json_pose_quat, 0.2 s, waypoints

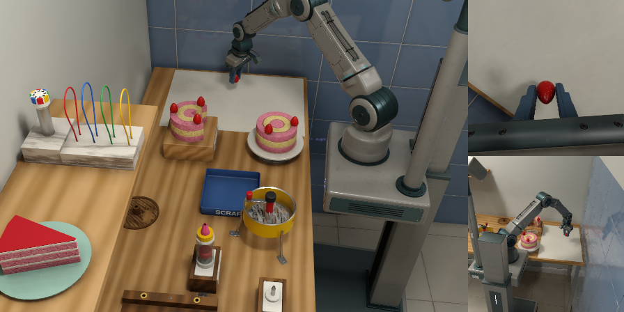R 541 -403 917, 14 -8 -99, 47 88 0, 28. Base. Camera 295 1381 2095, 10 -74 -66, -99 -16 3
{"arm": {"position": [0.541, -0.403, 0.917], "rotation": [0.076, 0.244, 0.967, -0.022], "gripper": 0.028}, "base": [0.000, 0.000, 0.000]}

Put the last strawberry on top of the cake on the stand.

{"arm": {"position": [0.510, -0.352, 0.934], "rotation": [0.073, 0.185, 0.980, -0.012]}}
